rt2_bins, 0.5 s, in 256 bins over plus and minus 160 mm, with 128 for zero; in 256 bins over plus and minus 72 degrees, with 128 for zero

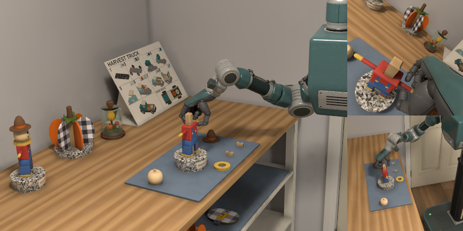R 523 -95 136, 1 15 -99, 100 -1 1, 9, tips 17 30 106, 18 64 108, 6 43 72, -10 42 62, -22 40 56. Base. Camera -115 1485 816, 39 -85 -35, -92 -40 -5

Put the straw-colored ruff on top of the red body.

0 127 124 135 128 128 130 199 127 119 128 126 136 128 128 128 128 128 128 131 129 127 131 128 128 128
